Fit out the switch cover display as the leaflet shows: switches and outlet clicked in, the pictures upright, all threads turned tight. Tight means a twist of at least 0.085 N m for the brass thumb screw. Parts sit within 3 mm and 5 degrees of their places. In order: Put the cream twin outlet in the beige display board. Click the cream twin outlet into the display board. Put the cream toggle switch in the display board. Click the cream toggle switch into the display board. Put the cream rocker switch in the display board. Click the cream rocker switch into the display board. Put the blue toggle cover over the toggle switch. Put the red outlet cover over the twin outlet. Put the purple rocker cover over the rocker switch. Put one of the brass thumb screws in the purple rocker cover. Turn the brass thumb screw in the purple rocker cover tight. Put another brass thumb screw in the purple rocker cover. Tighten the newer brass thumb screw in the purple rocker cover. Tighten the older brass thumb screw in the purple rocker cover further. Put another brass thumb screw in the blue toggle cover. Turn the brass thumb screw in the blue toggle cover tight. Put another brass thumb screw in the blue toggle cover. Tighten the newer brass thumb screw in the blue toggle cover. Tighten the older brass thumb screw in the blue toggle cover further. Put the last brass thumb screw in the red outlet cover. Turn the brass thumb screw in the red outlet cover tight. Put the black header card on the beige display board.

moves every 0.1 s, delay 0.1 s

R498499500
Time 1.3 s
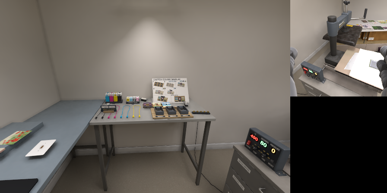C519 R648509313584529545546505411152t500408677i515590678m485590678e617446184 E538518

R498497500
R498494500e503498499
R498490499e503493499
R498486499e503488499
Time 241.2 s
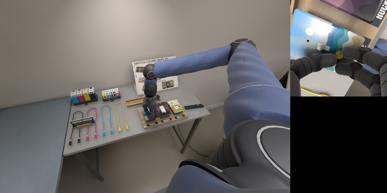C544 R506681387500600500565500424002t500485659i515515661m485505657e608562385 E468543

R503499496501452500500t500495500i500504499m500510501e504496498
R503499497500453500500i500501499m500509502e504496498
R502498498500453500500t500499500m500507502
R502498499500453500500t500501500
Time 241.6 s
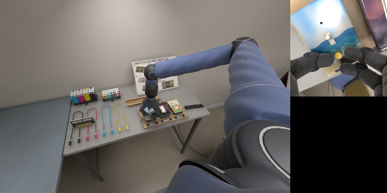C544 R508681386500600500599500484013t500480659i515518661m485514659e608560385 E468543

R502498499501454500500m500502501
R503499500501454500500e503497498
R503499500500453500500
R502498500500453500500
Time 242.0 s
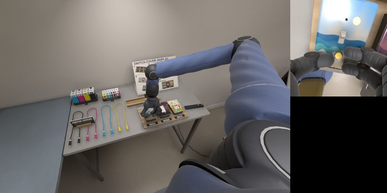C544 R509681387500600500585500552013t500481659i515518660m485516660e609559384 E468543

R502499500501456500500e503499498
R501498500501471500500
R500498500
hold
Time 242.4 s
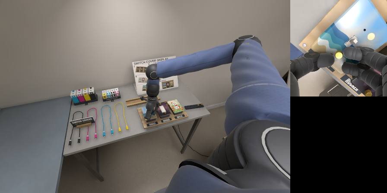C544 R510681387500600500548500588013t500481659i515518660m485517660e610558384 E468543

hold
R500498498500500500500t500504500i500496500m500497501
Rt500505500i500494500m500495501
R499499498t500505500m500495500
Rt500504500i500499500m500494500
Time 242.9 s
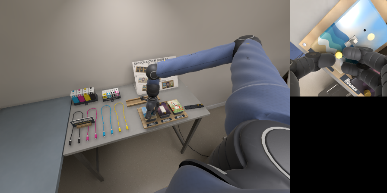C544 R510681387500600500548500588008t500484659i515515661m485515661e610558384 E468543

Rt500499499i500500499m500494499
Rt500500499i500498498m500499499
Rt500502497i500495497m500499498
Rt500505497i500493497m500498498
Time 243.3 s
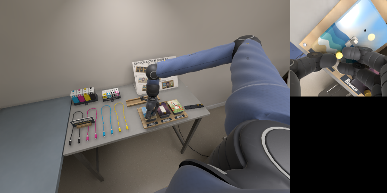C544 R510681387500600500548500588004t500485658i515515661m485509660e610558384 E468543

R499498499500502500500t500506497m500497498
R499498498500518500500
R498498497500536500500t500506497i500493497m500498499
R497498497500544500500e500502500
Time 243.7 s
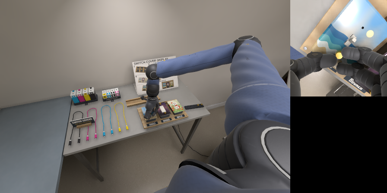C544 R510681387500600500557500582002t500486658i515514660m485507658e610559384 E468543

R497498497500546500500t500507497i500492497m500498500
R497498497500547500500
R497498498500547500500i500492497e499504500
R497498499499548500500t500507496i500491496
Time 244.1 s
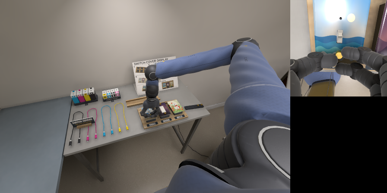C544 R508682386500600500598500519000t500487659i515513661m485505658e610561384 E468543

R496499499499548500500e498502501
R497499500500548500500e497501501
R497498500500548500500
R497498501500549500500
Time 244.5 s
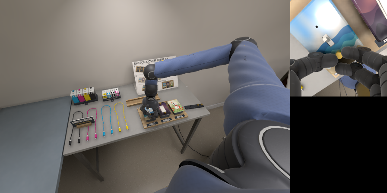C544 R507681386500600500586500450000t500487659i515513661m485505658e608560385 E468543

R498499501500543500500t500504498i500494498
R499498500500525500500t500501500i500498500
R500498498500503500500t500499500i500501500m500501500
R501499497500478500500t500497500i500502500m500503500e502497499
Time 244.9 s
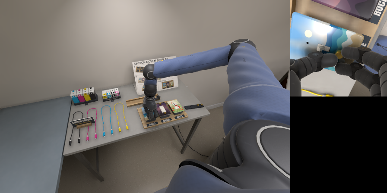C544 R506681387500600500553500415000t500486659i515514661m485505658e608562385 E468543

R502499496500460500500t500496499i500503499m500504500
R502499497500453500500t500495499i500505499m500508500
R503499497501452500500i500504499m500509501
R503498498501453500500t500499500i500501500m500508502e504496498
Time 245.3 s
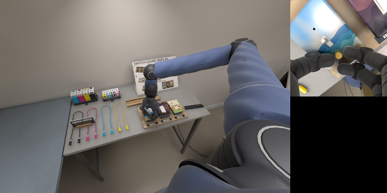C544 R507682386500600500591500458009t500482658i515518660m485510658e608561385 E468543

R503498498500454500500i500499500
R502498498500454500500
R502499499500453500500e505497498
R502499500501453500500m500501501
